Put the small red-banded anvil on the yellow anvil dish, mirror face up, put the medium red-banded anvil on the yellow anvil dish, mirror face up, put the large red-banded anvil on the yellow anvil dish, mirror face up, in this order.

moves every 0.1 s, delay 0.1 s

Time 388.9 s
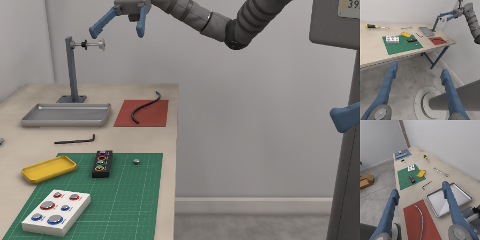C522 R458546520475542413405507530124e548556578 L561549387434551555559491580124e672564358

hold
R502498495500501500500
R505495487501502500500
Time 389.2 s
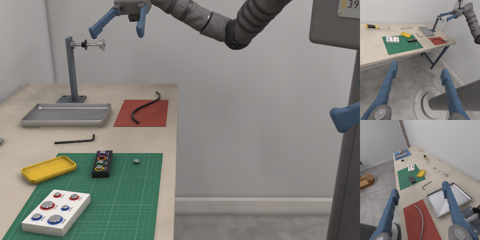C522 R458546520475542413405507530124e548556578 L561549387434551555559491580124e672564358

R509492474503504499500
R512490461505506499481
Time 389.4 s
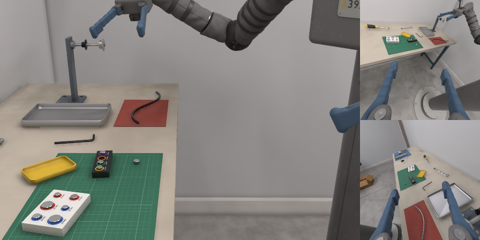C522 R458545518474543413405507532124e548556578 L561549387434551555559491580124e672564358

R513490448506507499500
R512493439506507498480e487508487
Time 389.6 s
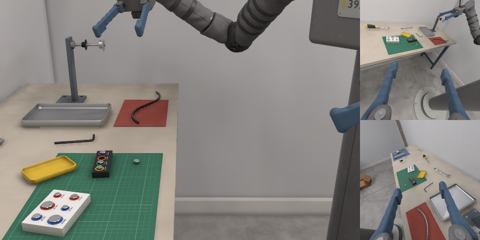C522 R460543511471546416407507536105e548558577 L561549387434551555559491580124e672564358

R509497434507507498500e478505485
R505502431507506498482
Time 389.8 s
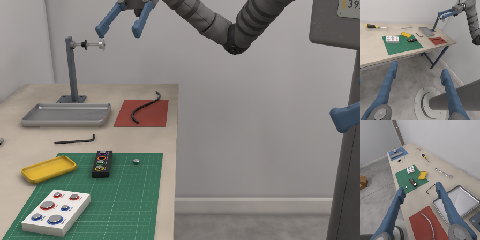C522 R461542503469549418408507539089e547559575 L561549387434551555559491580124e672564358

R502507431508505497500
R499512431508504497482
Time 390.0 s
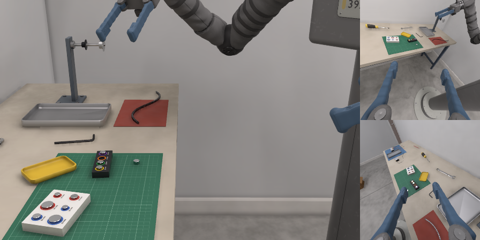C522 R462542488467554423410506543071e542559572 L561549387434551555559491580124e672564358

R496516432509504497500
R494520432509503497483e448480478
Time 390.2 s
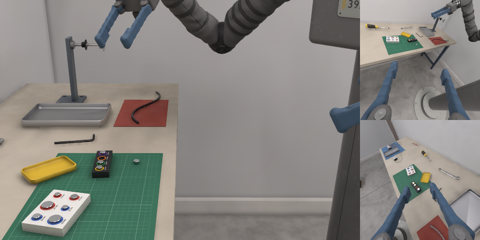C522 R461545477466559426411506546055e535557570 L561549387434551555559491580124e672564358

R492523434510502497500e446479471
R490526436510501496482e447480464
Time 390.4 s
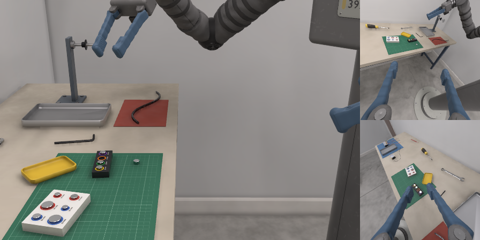C522 R460548465466563430412506548039e526554568 L561549387434551555559491580124e672564358

R488529438511500496500e450484456
R487532439511499496492e455490447
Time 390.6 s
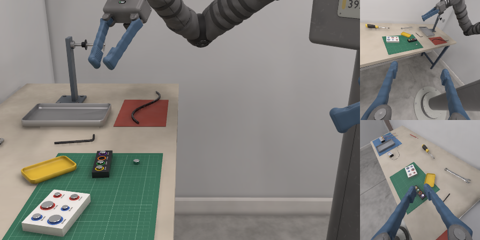C522 R458552454468568434413505548022e517550562 L561549387434551555559491580124e672564358

R486534440512497496500e462496440
R486537440512496496500e467497436
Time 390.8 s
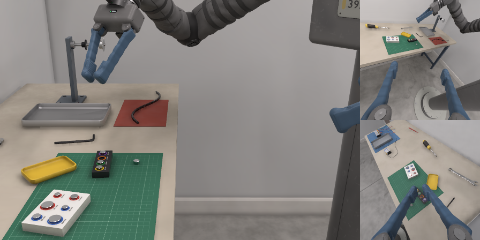C522 R456558444470573439412504548015e508548554 L561549387434551555559491580124e672564358

R486539441512495496500e470492437
R486542443513494496500e472486439
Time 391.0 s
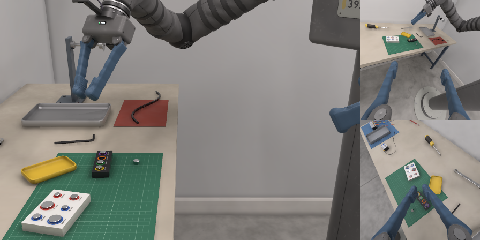C522 R453564434474578443411503546015e502547543 L561549387434551555559491580124e672564358

R487544446514493497500e476484439
R487547449514493497500e480483438
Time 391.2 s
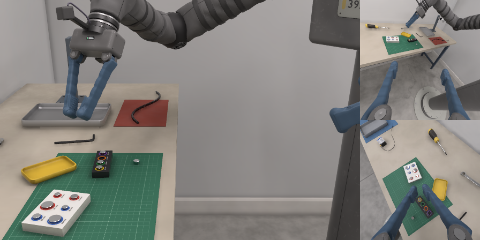C522 R451571424478583448410503543015e497546533 L561549387434551555559491580124e672564358

R490546457513493498500e487487443
R493541466510494498500e492489455
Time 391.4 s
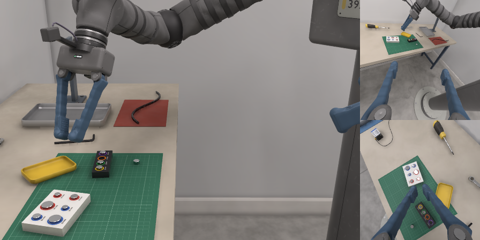C522 R448579416482587454408501539015e493543523 L561549387434551555559491580124e672564358

R496531477506496499500e496493470
R497521487
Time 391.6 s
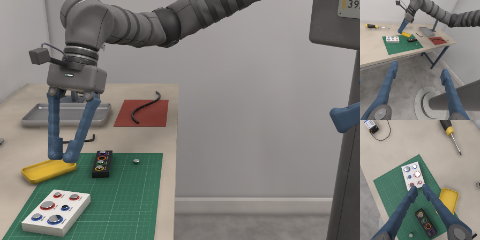C522 R447584411484589458407501537015e491541514 L561549387434551555559491580124e672564358

R498512493
hold
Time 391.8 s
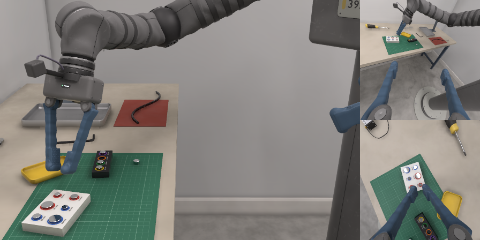C522 R447588408485590460406500535015e490540510 L561549387434551555559491580124e672564358

R500503499
hold
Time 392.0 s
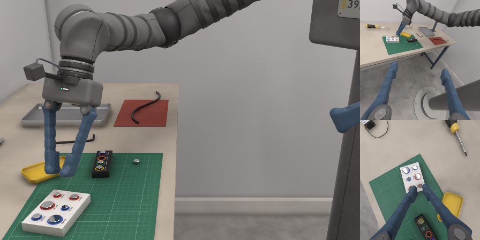C522 R446589408485590460406500535015e490540509 L561549387434551555559491580124e672564358

hold
hold
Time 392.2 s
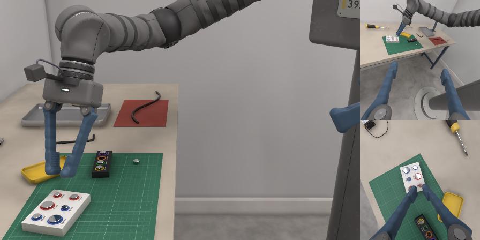C522 R447589408485590460406500535015e490540509 L561549387434551555559491580124e672564358

R498505495507500498500
R496510490513500495500e494480460
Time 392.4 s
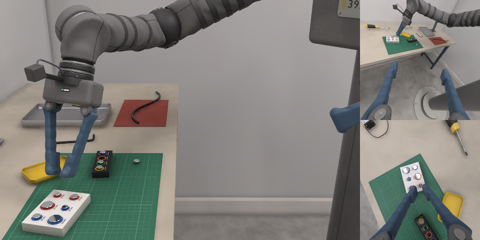C522 R447590408485591460406500535015e490540510 L561549387434551555559491580124e672564358

R495515486519500493500e494470442
R495517488521500493500e499469436
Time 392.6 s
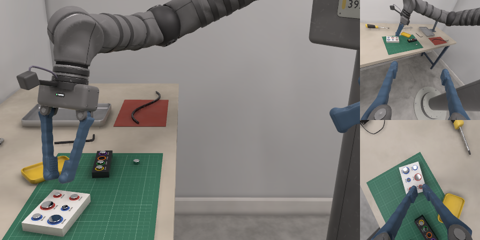C522 R446592406488594468406501535015e490538504 L561549387434551555559491580124e672564358

R497515492516500496500e502477451
R498512496e503488473
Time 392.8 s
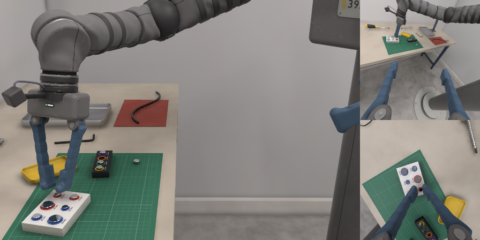C522 R445595404493598479406501535015e489533494 L561549387434551555559491580124e672564358

R499509500503500500500e501495491
R499507500e500498498
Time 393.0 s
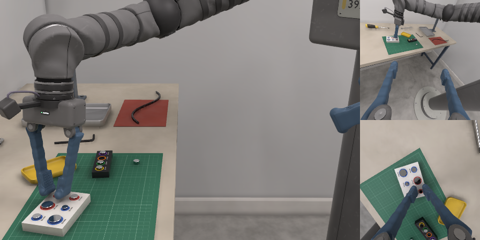C522 R445597403494598484406500535015e489530487 L561549387434551555559491580124e672564358

R500504499e499499500
R500504500500500500493
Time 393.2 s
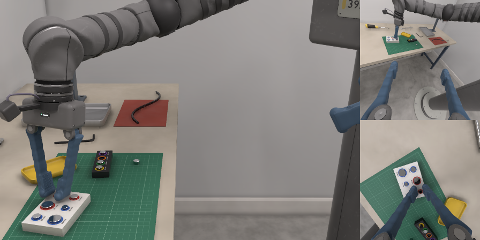C522 R445597403494599484406500535015e489529487 L561549387434551555559491580124e672564358

hold
hold
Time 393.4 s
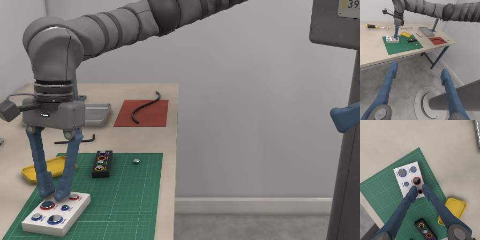C522 R445597403494599484406500535015e489529487 L561549387434551555559491580124e672564358

hold
hold
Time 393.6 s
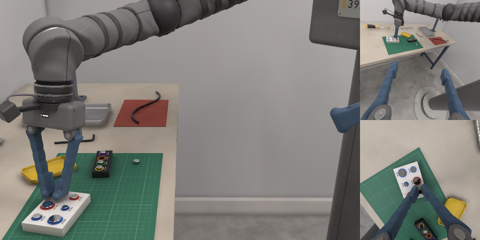C522 R445598403494599484406500535007e489529487 L561549387434551555559491580124e672564358

R500503500500500500497
hold
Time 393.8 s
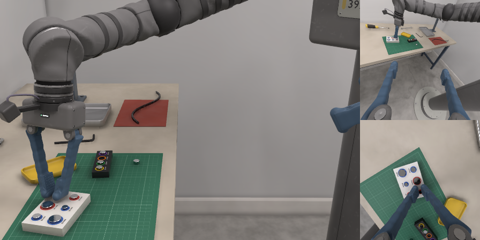C522 R445598403494599484406500535007e489529487 L561549387434551555559491580124e673564358

hold
R500501500
R500498500
R500494500
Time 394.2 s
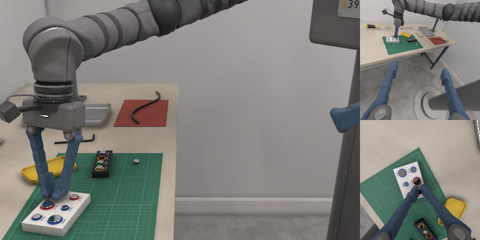C522 R445598403494599484406500535006e489529487 L561549387434551555559491580124e672564358

R500490500
R501490500
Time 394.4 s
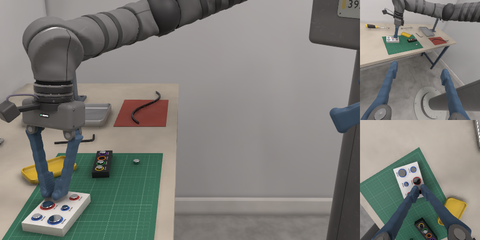C522 R444597403494599484406500535006e489529487 L561549387434551555559491580124e672564358

hold
hold
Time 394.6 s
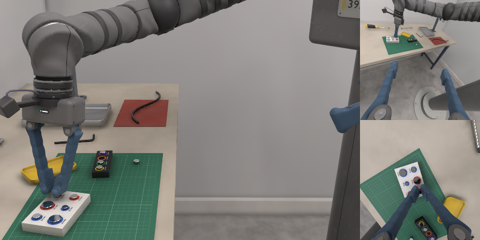C522 R445595403494599484406500535006e488528487 L561549387434551555559491580124e672564358

hold
R499500500
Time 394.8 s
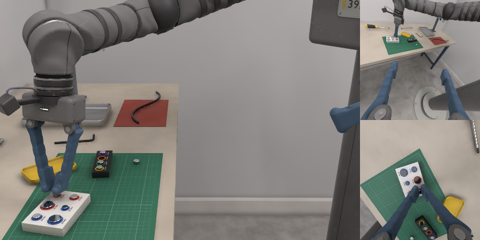C522 R445595403494599484406500535006e488527487 L561549387434551555559491580124e672564358

hold
R499499501
R498494505500501500500
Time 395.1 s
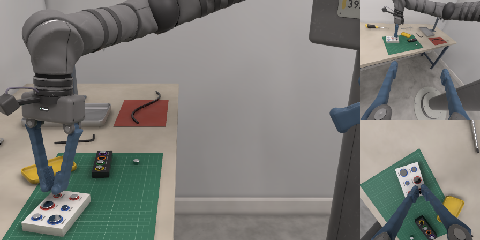C522 R445595403494599484406500535006e488527487 L561549387434551555559491580124e672564358

R497489512500502500500
R493488525500505500500
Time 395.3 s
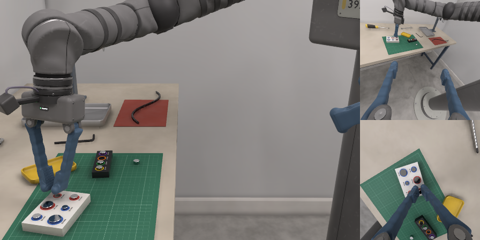C522 R444594404494599484407500536006e488527488 L561549387434551555559491580124e672564358

R490491537500507500500
R487495546500508499500
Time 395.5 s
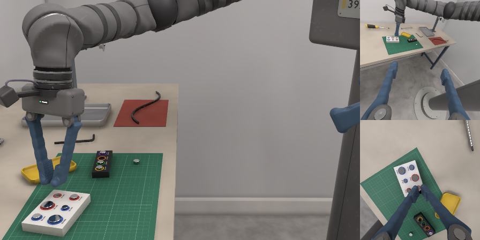C522 R444592407493599484407500538006e487526491 L561549387434551555559491580124e672564358

R486498550499509499500
R485501552500509499500
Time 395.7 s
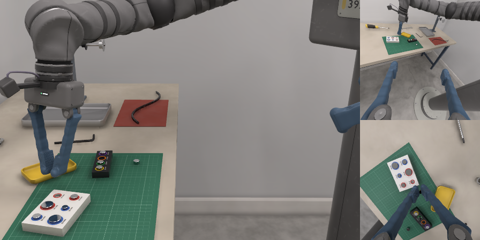C522 R442591414492598485409499542006e485526498 L561549387434551555559491580124e672564358

R485504552500509500500
R487507544500508500500
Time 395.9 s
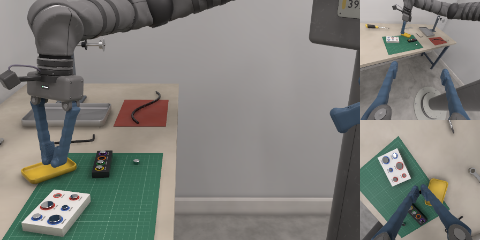C522 R440591421492598484411500546006e485526507 L561549387433551555559491580124e673564358

R491509534500506500500
R495510521
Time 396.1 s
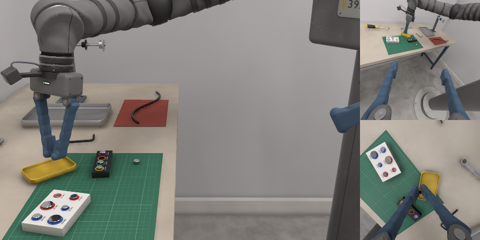C522 R437592431491598485414500551006e485526514 L561549387433551555559491580124e673564358

R497510511
R498507505
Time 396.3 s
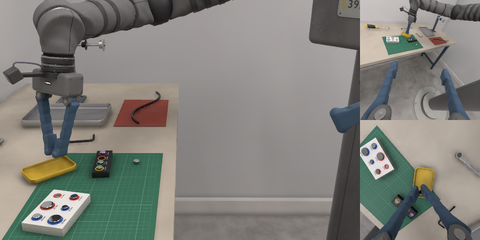C522 R437593435491598485415500553006e485527517 L561549387433551555559491580124e672564358

hold
R500502501
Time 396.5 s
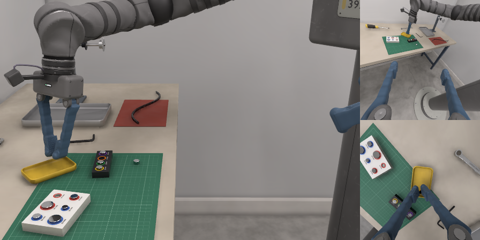C522 R436595437490598485416500554006e485528518 L561549387434551555559491580124e672564358

hold
hold
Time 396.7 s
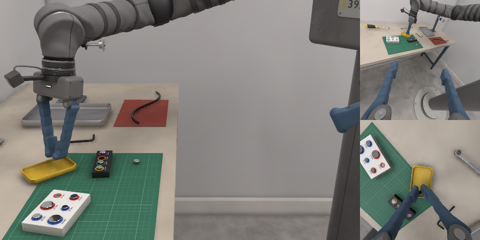C522 R436595437491598485416500554006e486528518 L561549387434551555559491580124e672564358

hold
R501504500500502500500
R501509500500503500500
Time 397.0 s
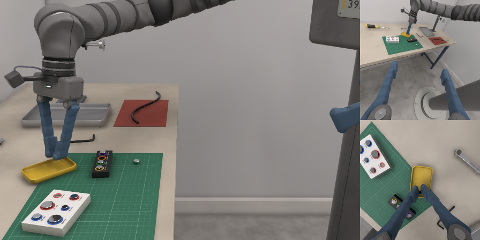C522 R436595437490598485416500554006e486528518 L561549387434551555559491580124e672564358

R501512500500503500500
R500512500
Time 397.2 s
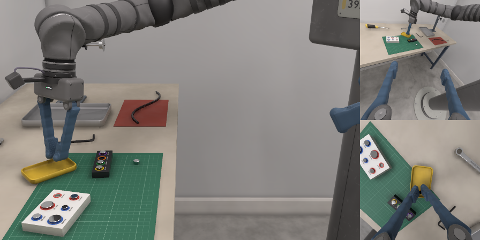C522 R436596437490598485416500554006e486528518 L561549387434551555559491580124e672564358

R500509500
R500506500500500500506
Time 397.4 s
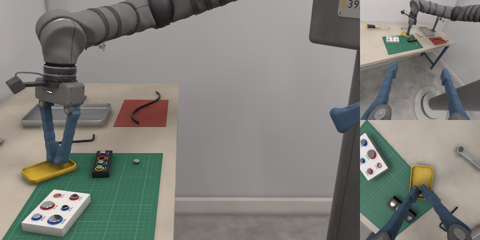C522 R436599437490598486417500556006e486529518 L561549387434551555559491580124e672564358

R500503500
hold
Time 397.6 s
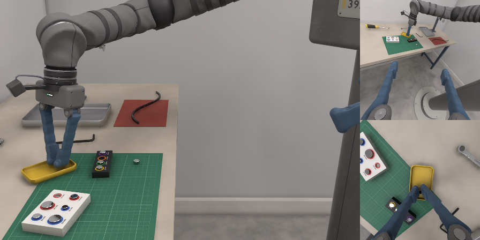C522 R436600437490598485417500556006e486530518 L561549387434551555559491580124e672564358

hold
hold
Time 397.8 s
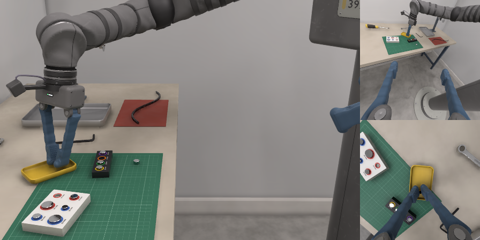C522 R436600437490598485417500556006e486530518 L561549387434551555559491580124e672564358

hold
hold
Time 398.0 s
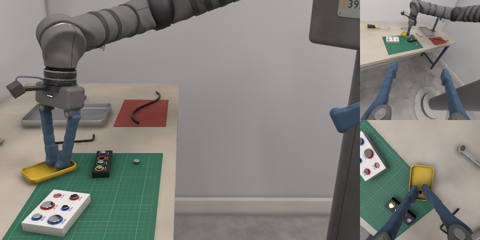C522 R436600437490598486417500556012e486530517 L561549387434551555559491580124e672564358

hold
R500495500
R500489500500500500506
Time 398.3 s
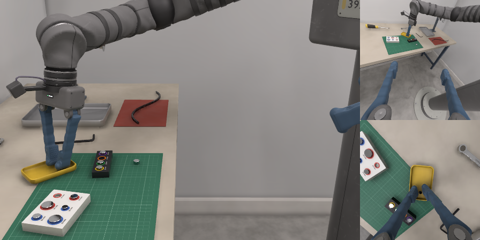C522 R436600437490598486417500556012e486530517 L561549387434551555559491580124e672564358

R501479498499501501500
R504473494497501502500e498495506
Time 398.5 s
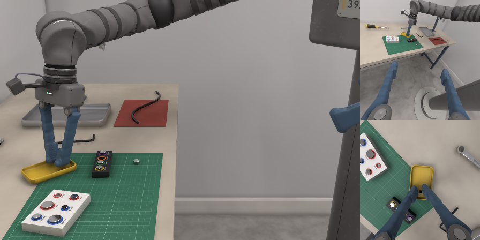C522 R436599437490598485417500556012e486529518 L561549387434551555559491580124e672564358

R512471481494501503500
R521474467492500504500
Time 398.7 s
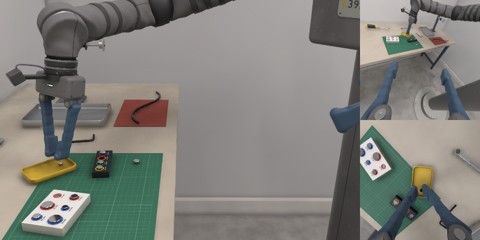C522 R437593436488598484418500557018e486528519 L561549387434551555559491580124e672564358

R528481455491501506500
R532487450491501506500
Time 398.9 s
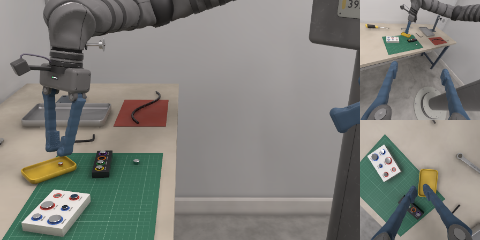C522 R440589430486597479418500557018e486528519 L561549387434551555559491580124e672564358

R533494449490501506500
R533498450490501506500
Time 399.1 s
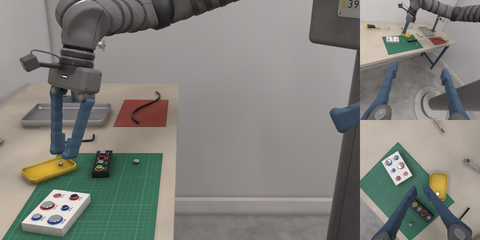C522 R446587421482595474418500558018e486530517 L561549387434551555559491580124e672564358

R528503457492501505500
R522506467494500504500
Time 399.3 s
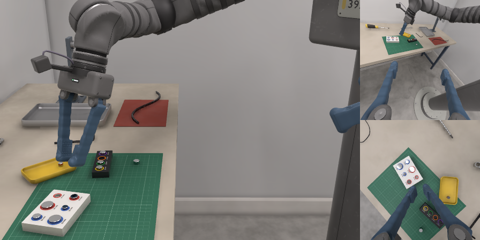C522 R451587413478593469419500558018e487532514 L561549387434551555559491580124e672564358

R513508480e502505491
R507507491e500499497
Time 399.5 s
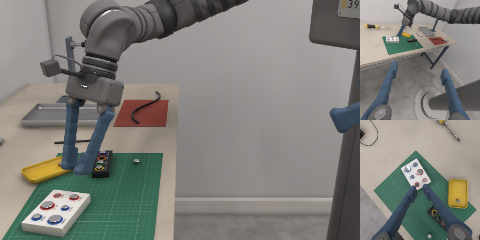C522 R454588407476591467419500558018e488534511 L561549387434551555559491580124e672564358

R502504496
R500503499
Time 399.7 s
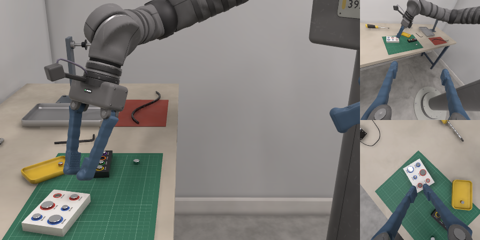C522 R455589406475591466419500558018e488535510 L561549387434551555559491580124e672564358

R500502500
hold
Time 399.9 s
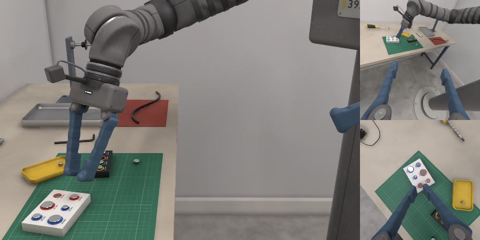C522 R455590406475591466419500558018e488534510 L561549387434551555559491580124e672564358

hold
hold
R497505496505500496500
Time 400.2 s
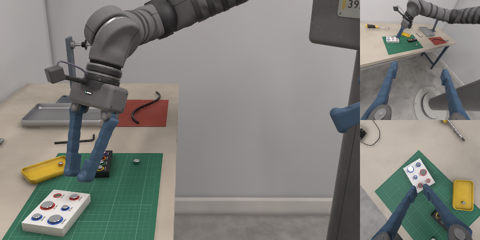C522 R455590406476591466419500558018e488534510 L561549387434551555559491580124e672564358

R494510491511500492500
R492514487516500489500
